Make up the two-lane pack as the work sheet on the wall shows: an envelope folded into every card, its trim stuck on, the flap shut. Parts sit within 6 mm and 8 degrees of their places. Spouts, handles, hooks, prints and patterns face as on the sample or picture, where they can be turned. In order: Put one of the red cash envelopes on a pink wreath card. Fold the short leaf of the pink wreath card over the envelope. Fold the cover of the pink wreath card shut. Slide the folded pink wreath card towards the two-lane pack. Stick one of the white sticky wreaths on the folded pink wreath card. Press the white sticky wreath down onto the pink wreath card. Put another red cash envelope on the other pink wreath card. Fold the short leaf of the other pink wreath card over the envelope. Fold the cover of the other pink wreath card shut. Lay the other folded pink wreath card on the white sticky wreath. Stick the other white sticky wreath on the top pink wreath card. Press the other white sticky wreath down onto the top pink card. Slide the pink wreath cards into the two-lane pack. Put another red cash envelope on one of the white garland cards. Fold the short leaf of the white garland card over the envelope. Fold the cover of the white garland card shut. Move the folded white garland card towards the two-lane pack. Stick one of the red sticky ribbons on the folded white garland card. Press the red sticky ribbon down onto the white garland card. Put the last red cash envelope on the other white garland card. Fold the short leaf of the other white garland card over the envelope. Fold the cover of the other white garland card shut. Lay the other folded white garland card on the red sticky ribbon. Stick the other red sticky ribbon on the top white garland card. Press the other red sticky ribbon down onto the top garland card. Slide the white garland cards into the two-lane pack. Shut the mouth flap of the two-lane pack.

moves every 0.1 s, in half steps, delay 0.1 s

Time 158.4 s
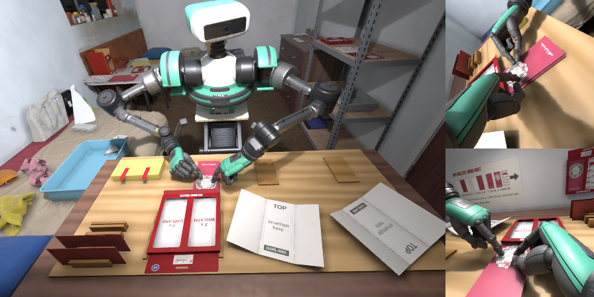C537 R471631376573559467486465407000t515539624i517551625m506545562r490543556l478542551e369595460 L500633369503600492600497498000t533422595i529387620m505460564r490463559l478462554e587583423

Rt501498500i500502500 Li498506503
R497500496t500498500i499503500 L504512497i498507503
R497500494t501498500i499508501
R499498494t501494500i498517501m500499504r500498504l501498502 L505512495
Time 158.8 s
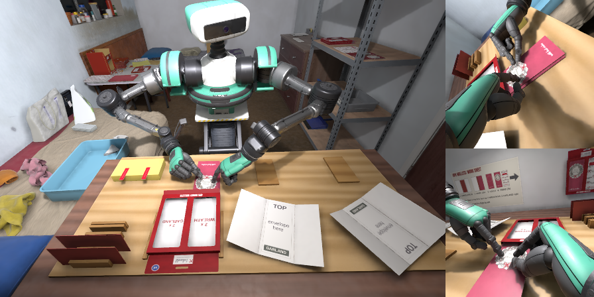C537 R470631376573559467486465407000t515536624i517550625m506545562r490543556l478542551e369595460 L500633368503600492600497497000t533422595i529387621m505460564r490463559l478462554e587584423

R499498494t501493500i498516501m500499506r500499503l501498503 L505514495e495492495
Rt500494500i499507499m500500506r500498507l501498506 L507514495
R498500498t500496500i500500499m500500503 Li497509503
R494498501m500500502r500500504l500499503
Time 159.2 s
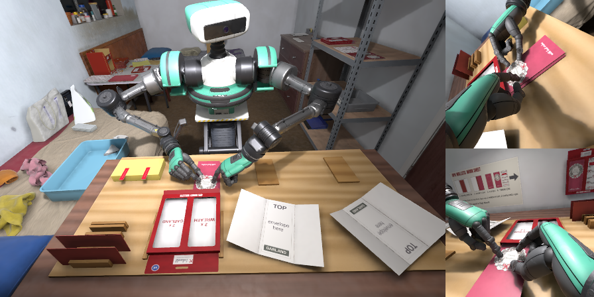C537 R470630375573559467486465407010t515528624i515563626m506544569r490541562l479539557e369595460 L500633368503600492600497497000t533422595i530385620m505460564r490463559l478462554e587583423

R490498504t501499500m500500502r500500502l500500502 Li497511504
R487498508t502500500m500500502r500500502l500500502 Li496513504
R484496513t502501500m500500502 Li496514504
R478494516t501502500m500500502 Li495515504
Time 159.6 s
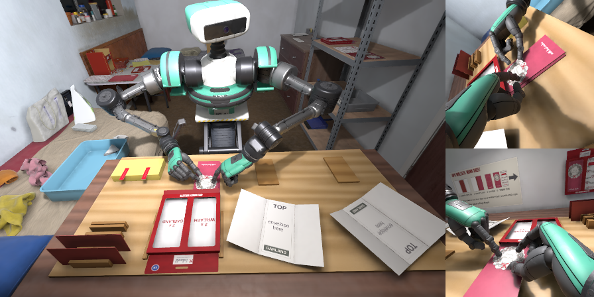C537 R468630377573559467486465407010t515528625i515562625m507544571r490541565l478539559e368594462 L500633368503600492600497497000t533422595i530386619m505460564r490463559l478462554e587583422

R474492516t500504500m500500502r500499501 Li496515504
R476492514m500500502
R482492511t499503500 Li496517505
R489494506m500500501 Li496518505
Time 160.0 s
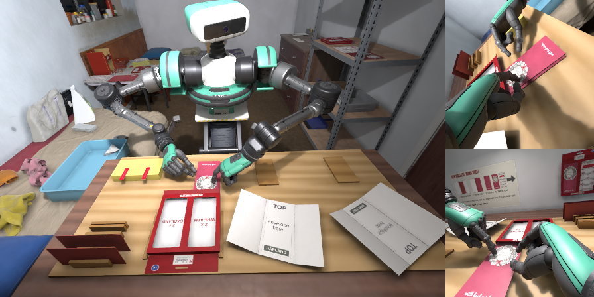C537 R463628380573559467486465407007t515531625i515562625m507544573r490540566l478539559e366589467 L500633368503600492600497497000t533422595i529388620m505460564r490463559l478462554e587583422

hold
Li497515505
Li497515505
Li498516505
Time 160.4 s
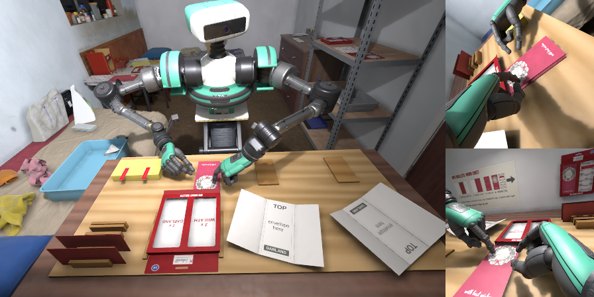C537 R463628380573559467486465407006t515532625i515562625m507544574r490540566l478539559e365588467 L500633368502600492600498498000t533422595i528390621m505460564r490463559l478462554e587583423

Li498515504
Li498514504
hold
R501502496
hold
Li499513504
R500500498
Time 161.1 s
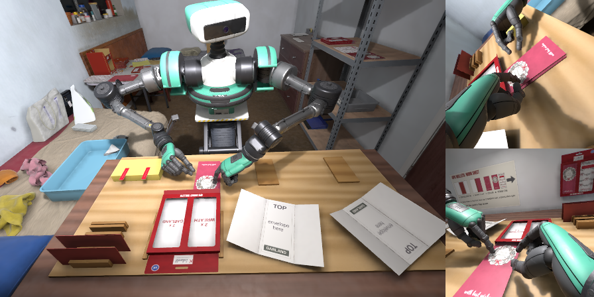C537 R463628380573559467486465407006t515532625i515562625m507544574r490540566l478539559e366589467 L500633368502600492600498498000t533422595i528391622m505460564r490463559l478462554e587583423

hold
R498498498502500502500t500497500i499502500 L504514499
R491490497507502507500t500494500i499506500 L496498501
R485480494510504515500t500494500i500506500 L488482504
R478470487516506524500i500504500 L485480505i499511503
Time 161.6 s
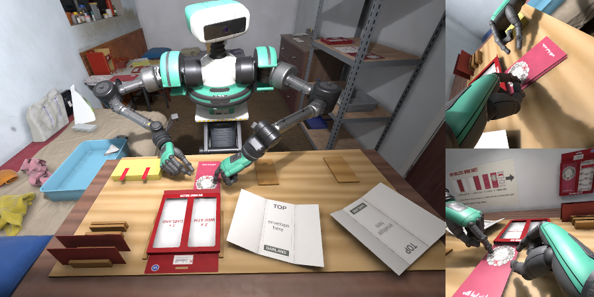C537 R461627379570564468486469406013t515527625i515566625m507544574r490540566l478539559e365586467 L499631368504600492600496498000t533422595i527400625m505460564r490463559l478462554e586582422

R472462480521508531500 L485484505i501500500
R468458479526508534500 L484488503i501493498
R460452478526506538500 L480496501i501491497
R449444472525504545500 L474506500i501491497
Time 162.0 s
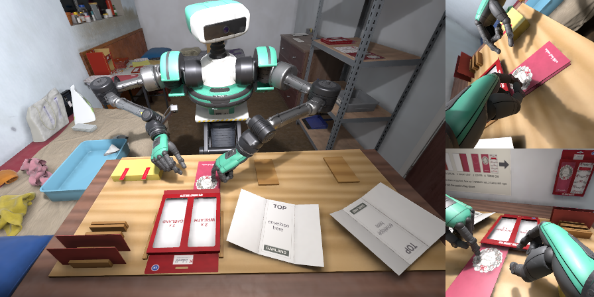C537 R454619375552582476487480403015t515526625i515568625m507544574r490540566l478539559e365581464 L496629368506599492600494498000t533422595i528397624m505460564r490463559l478462554e584581420

R441444447521500545500 L478516502i501494498
R438452419519498540500e523488431 L490522502i500496499
R435470397514496534500e529492427 L504522499
R432484389509496533500e535496428 L508516499
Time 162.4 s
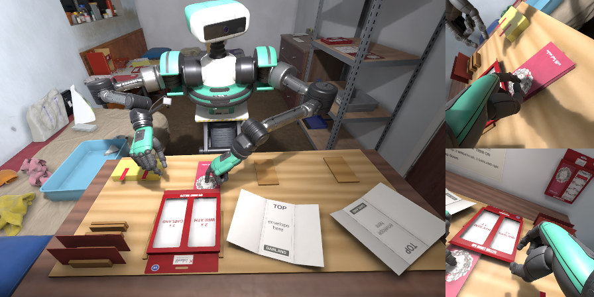C537 R441610361528595487491489401015t515526625i515568625m507544574r490540566l478539559e369578452 L493632369506599492600494498000t533422595i529390621m505460564r490463559l478462554e582582420

R427498388509498531500e539498429 L506512499
R425498385507498531500
R425504385507498531500
R427506384507498533500 Li500503501
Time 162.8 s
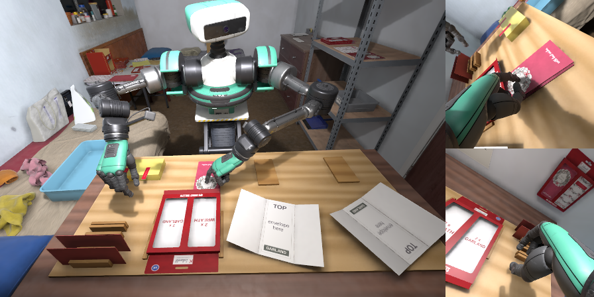C537 R426609339507600494496495400015t515526625i515568625m507544574r490540566l478539559e378578437 L494632369504600492600496498000t533422595i529388621m505460564r490463559l478462554e583582420

R429508388506498536500 L498496500
R434510395506496538500 L494482501i499504501
R448508419505498532500 L488476500i499504501
R465508445502498524500 L484480501i500501500
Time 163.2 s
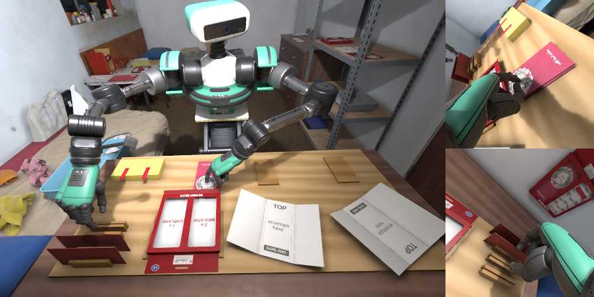C537 R412610319485599501499501400015t515526625i515568625m507544574r490540566l478539559e394575423 L493630368505600492600494498000t533422595i528392622m505460564r490463559l478462554e582581419

R479504473498500514500 L476492502i500499500
R490504489 L470502503
R498502498498500502500 L476514502i500499500e484498490
Re498494500 L490522502
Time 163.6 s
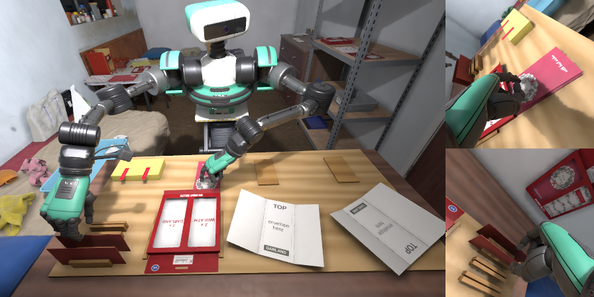C537 R410611316479598500499500400015t515526625i515568625m507544574r490540566l478539559e397575421 L488630369506599492600494498000t533422595i529390621m505460564r490463559l478462554e578581417

L504522499
L508514501
L506512501
hold
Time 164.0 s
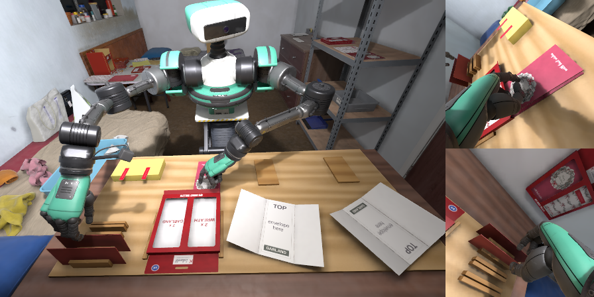C537 R410611316479598500499500400015t515526625i515568625m507544574r490540566l478539559e397574421 L488632369505600492600495498000t533422595i528387620m505460564r490462559l478462554e579581418

Li500504501
Li500504502
L498496502i500505502
L496482503
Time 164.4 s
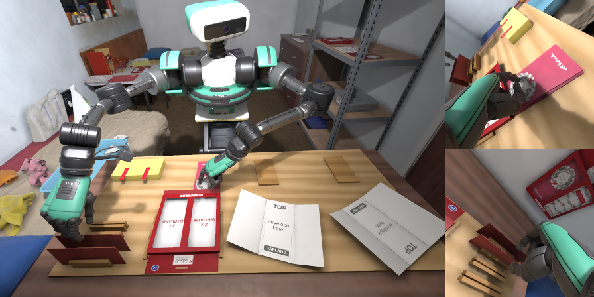C537 R410611316479598500499500400015t515526625i515568625m507544574r490540566l478539559e397574421 L488632369504600492600495498000t533422595i529388621m505460564r490462559l478462554e579582418

L495474505i500505502
L498474512495502497500i500501500
L504476540489502494500i500498499
L511478569481502493500
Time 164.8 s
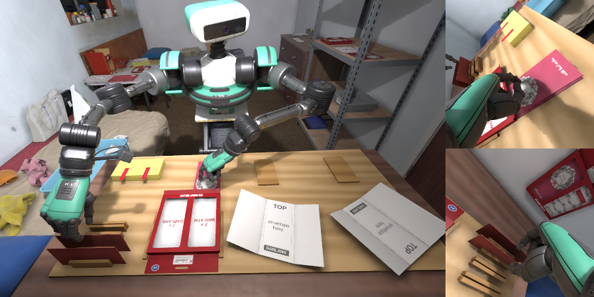C537 R410611315479598500499500400015t515526625i515568625m507544574r490540566l478539559e397574421 L488628372507599489600492497000t533422595i529392622m505460564r490462559l478462554e580579418

L517484603470502491500
L520492626462504488500e561468539
L519502629462504488500e548474533
L514510615466504489500e532488523
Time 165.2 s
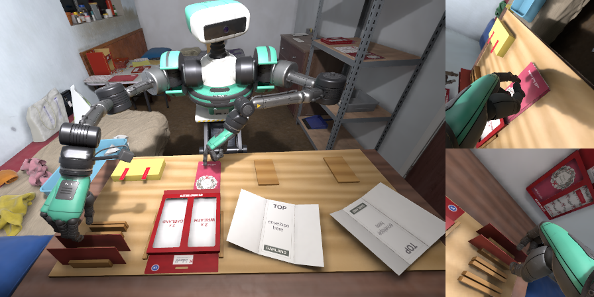C537 R410611316479598500499500400015t515526625i515568625m507544574r490540566l478539559e397574421 L492626393514593465599485498000t533422595i529390621m505460564r490463559l478462554e591573425

L510520575470504493500e514504512
L504522538475504496500
L503522504479504497500
L501512482480504499500
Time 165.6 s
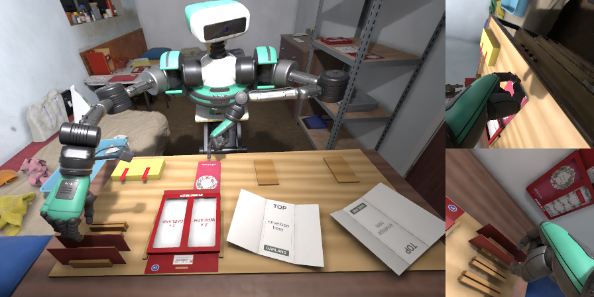C537 R410611316479598500499500400015t515526625i515568625m507544574r490540566l478539559e397574421 L494630402516584449598481499000t533422595i529390621m505460564r490462559l478462554e594575427

L500504464478504500500
L499502454476504500500
L499502445474504500500
L500502439472506501500
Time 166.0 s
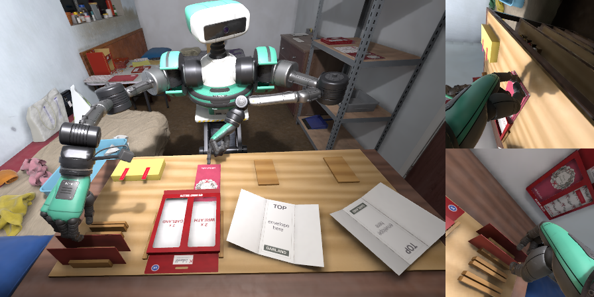C537 R410611316479598500499500400015t515526625i515568625m507544574r490540566l478539559e397574421 L493630393514575435598481499000t533422595i529390621m505460564r490462559l478462554e594577427

L502502435470506501500
L502502435470506501500e500510502
L500502435469504499500e498510498
L500500435469504499500e496514499
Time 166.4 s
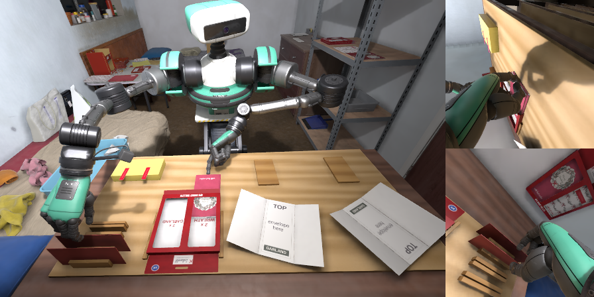C537 R410611316479598500499500400015t515526625i515568625m507544574r490540566l478539559e397574421 L493630379511560421598481499000t533422595i529390621m505460564r490462559l478462554e594579427

L500502437472504501500e496516499
L501502441476506502500e498516500
L500500447484504501500
L499500454492502499500
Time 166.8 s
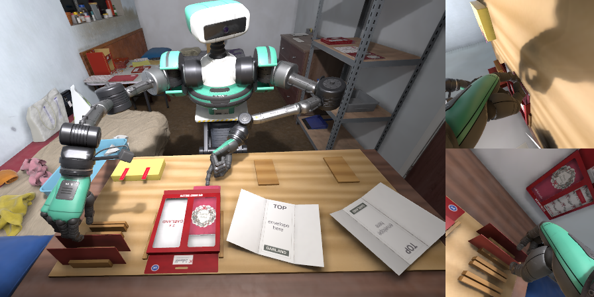C537 R410611316479598500499500400015t515526625i515568625m507544574r490540566l478539559e397574421 L493630367508547412598481499000t533422595i529390621m505460564r490462559l478462554e593582427

L500500462
L501500465
L501498469
L500498476
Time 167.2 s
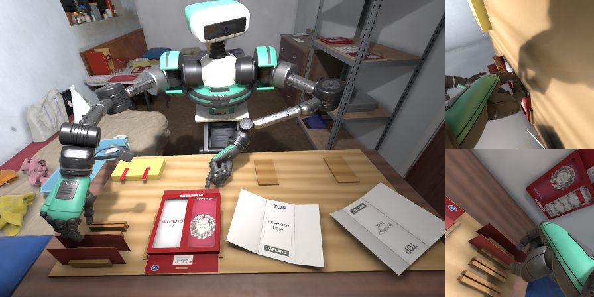C537 R410611316479598500499500400015t515526625i515568625m507544574r490540566l478539559e397574421 L493630360508546411598481499000t533422595i529390621m505460564r490462559l478462554e591582426

L499498480
L499498484
L502500486
L502500486498498500500
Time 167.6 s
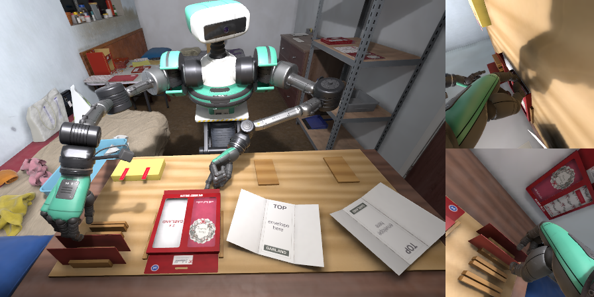C537 R410611316479598500499500400015t515526625i515568625m507544574r490540566l478539559e397574421 L493629357507546412598481498000t533422595i530389621m505460564r490462559l478462554e590581425

Li498501501
L503502491
L501502496i497502501
L500502502i497502501
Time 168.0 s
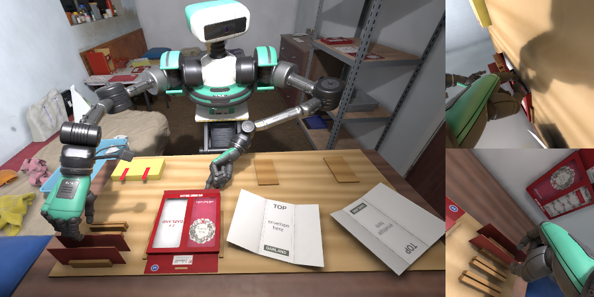C537 R410611316479598500499500400015t515526625i515568625m507544574r490540566l478539559e397574421 L493629357506546411598481497000t533422595i530389621m505460564r490462559l478462554e591581425

L502502510i497502501
L501500520
L501494534504496499500
L501486546510496500500e507482503
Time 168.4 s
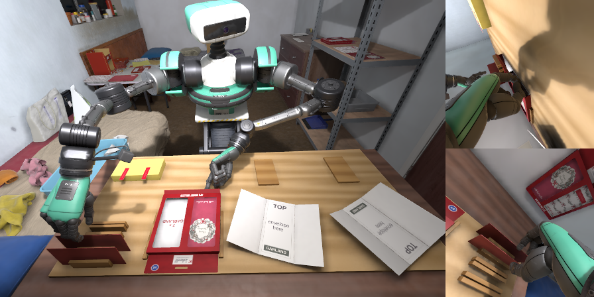C537 R410611315479598500499500400015t515526625i515568625m507544574r490540566l478539559e397574421 L493630361508546412598481499000t533422595i527391622m505460564r490462559l478462554e591582426

L500472551524496500500i501500500
L499462547536494500500i502499499
L500460536538494500500
L500470526532494499500
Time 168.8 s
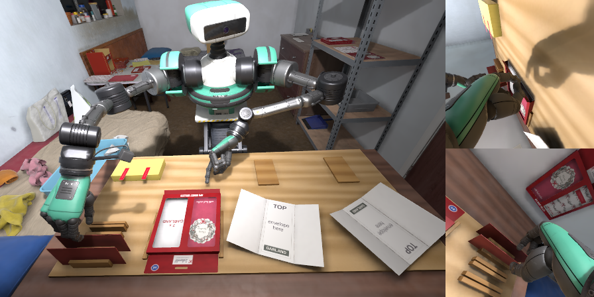C537 R410611316479598500499500400015t515526625i515568625m507544574r490540566l478539559e397574421 L493624370511563423598481499000t533422595i529390621m505460564r490462559l478462554e592573426

L500482514518496499500
hold
L500500500502500500500
L500500500
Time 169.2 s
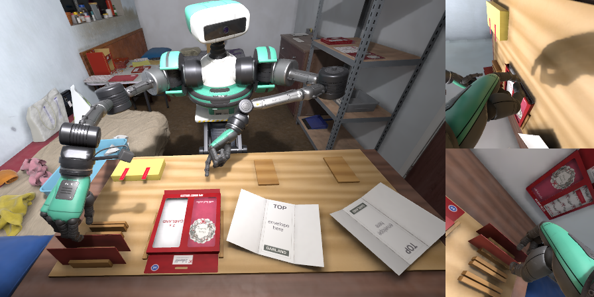C537 R410611316479598500499500400015t515526625i515568625m507544574r490540566l478539559e397574421 L493622372513569429598481499000t533422595i529390621m505460564r490462559l478462554e592571425

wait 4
R500498502
hold
hold
hold
Lt500501501i499500500
Lt499513514i496501501m500500501
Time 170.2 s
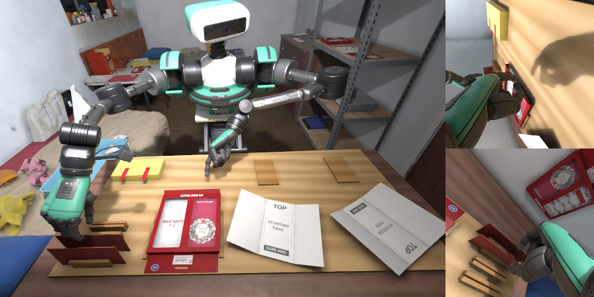C537 R410611316479598500499500400015t515526625i515568625m507544574r490540566l478539559e397574421 L493622372513569429598481499000t533422595i529390621m505460564r490462559l478462554e592571425

Lt494541529i491502502m501499505r500500501l501500501
Lt489568529i489504502m501499506r500498505l501500503
Lt486567516i492504502m501498508r500499505
Lt487553501i495503501m500498505
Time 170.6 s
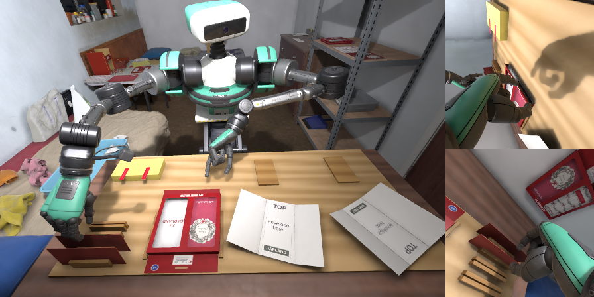C537 R410611316479598500499500400015t515526625i515568625m507544574r490540566l478539559e397574421 L493622372513569429598481499042t523483627i518393623m506459570r490461563l479462557e592571425

Lt492529496m500498504l501500501
Lm500498502r500499501l501500501
Lr500499501
Lr500499501l500499501
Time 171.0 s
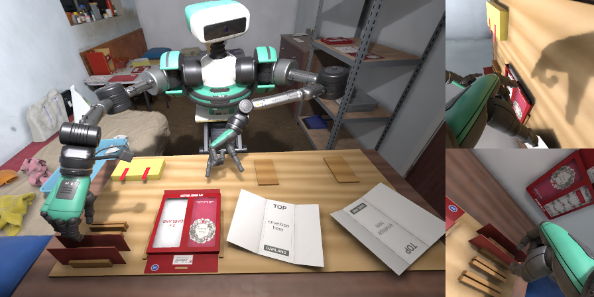C537 R410611316479598500499500400015t515526625i515568625m507544574r490540566l478539559e397574421 L493622372513569429598481499071t515512623i515395624m506456574r490461564l479462558e592571425

Lr500499501
Lr500499501l500499501
hold
Lr500500501
Ll500500501
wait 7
R500504500t500505500i500497500 L517490491507498507500t500492502i500509502
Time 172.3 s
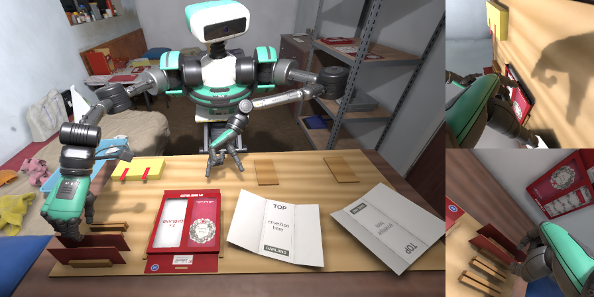C537 R410611316479598500499500400015t515526625i515568625m507544574r490540566l478539559e397574421 L493622372513569429598481499072t515512623i515395624m506456574r490460566l478461560e592571425

R500512500t500507500i500495500 L537482478515494516500t500486502i500515502
R500526500i500495500 L572470458526490526500t500485501i500516501
R500534500t500505500i500495500 L599468446534488535500t500489500i500512500
R500536498t500505500i500495500 L619470432535488541500t500491500i500511500
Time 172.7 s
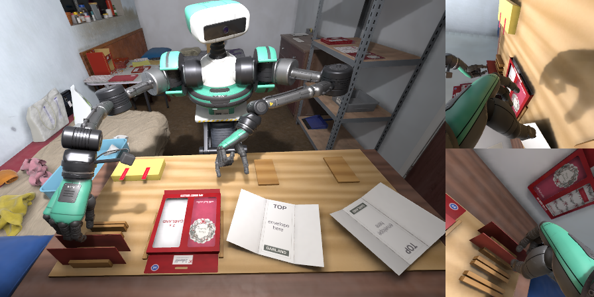C537 R410615316479598500499500400005t515533625i515562626m507544574r490540566l478539559e397576421 L505618366504581441600497503047t515496625i515412625m506456574r490460566l478461560e601570434

R502530498500502500500t500505500i501495500 L629482431533488541500t500489500i500512500
R502520500t500505500i501494500 L632492428531488540500t500489500i500512500
R500508500t500505500i501494500 L633498430528488538500t500491500i500512500
R498502500t500505500i500494500 L631500430525490541500t500491500i500505500e503530506
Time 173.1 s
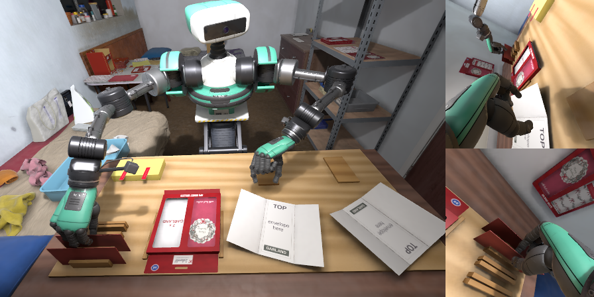C537 R410620315479598500499500400000t515539625i516556626m507544574r490540566l478539559e397578421 L530616352484590459596523513028t515484625i516427626m506456574r490460566l478461560e607576443

Rt500502499 L629500431525488543500t500491500i500505500e493528493
Rt500506498i501493498m500500499r500500499 L627498431524488547500t500500499i500504499e480534477
R500500500t501510496i502489496m500500497r500500497l501500497 L619502436524486549500t500496498i500509498m500500498r500499498l501500498e468550465
R500490500t501513496i502489495 L593502451519488542500t500500499i499500500m500501500r500499500l501500500e464548463
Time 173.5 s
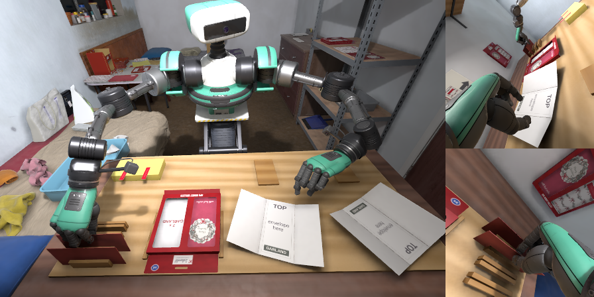C537 R410620315479598500499500400000t515541624i516552626m507544573r490540565l478539559e397578421 L554615339459587472583549526019t515479624i516434625m506456574r490460566l479461559e604583439

R500476502m500500497r500500497 L564506467513490530500t500494500i500502500m500500499r500500499l500500499e466536467
R503452504500498502500i502489496m500500497r500500497l501501498 L530500483506494515500t501492499i501505499m500500498r500500498l500499498e478516479
R506436509503494504500m500500497l501501498 L511500494t500489498i501509497m500500497r500500497l501500497
R522438525506484511500t501510496i502487495m500500497r500500497l500501498 Lt499502501i499497501m500500502r500500501l500500501
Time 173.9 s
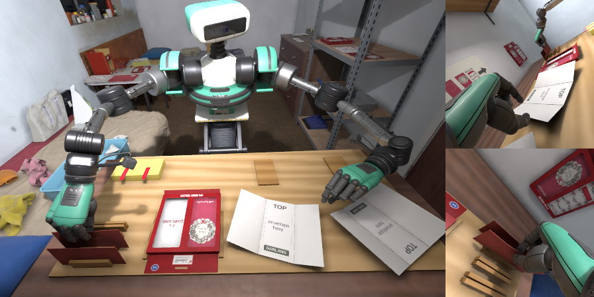C537 R410612316478597501500501400000t515542624i517553626m507544569r490540561l479540555e397574421 L562615335448581475574558533007t516470623i516439624m506457571r490459563l479461557e599588435

R542450544509472519500 Lt499505502i499492502m500500502
R563468565515458530500t502510496m500500497r500501497l500500498 Lm500500502
R576480581520448537500e482480513 Lm500500501
R581492586523442541500t502511496m500500497r500501498l500501498e487482510
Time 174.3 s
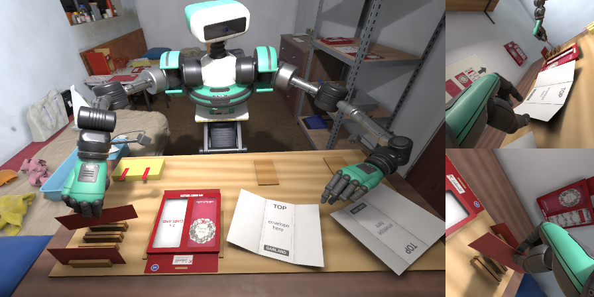C537 R421605327460592501525512404000t515542624i516552625m507544565r490540558l479540553e394571423 L562615335448582475575558533015t515475625i515432625m507457574r490460566l478461559e600588435

R578498583521442541500e495484505 L500498502
R571504576521440541500
R566508570523440543500m500501499r500501499l500501499
R562512569523440543500
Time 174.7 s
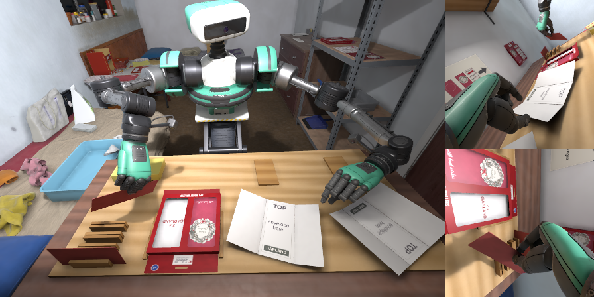C537 R434604342437577491554535423000t515542624i516552625m507544563r490541557l478541552e393568424 L562615335448582475575558533016t515475625i515431625m507457574r490460566l478461559e600588435

R562512569523440541500
R557510568523442541500r499501499
R557510568521442541500e518486489
R560512571521442541500e524482486
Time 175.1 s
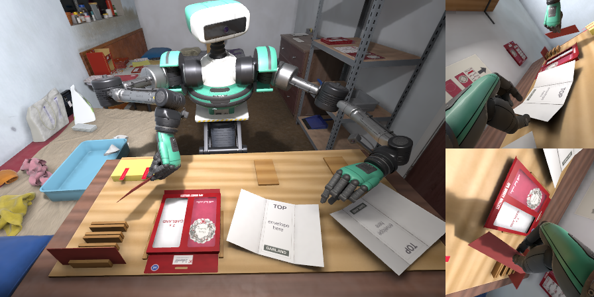C537 R445606355424559471565562456000t515542624i516552625m507545563r490542556l478542551e396567422 L562615335448582475575558533016t515475625i515431625m507457574r490460566l478461559e600588435

R558514574521442541500
R558514574523442543500
R558514574521442541500
R560516573521442541500
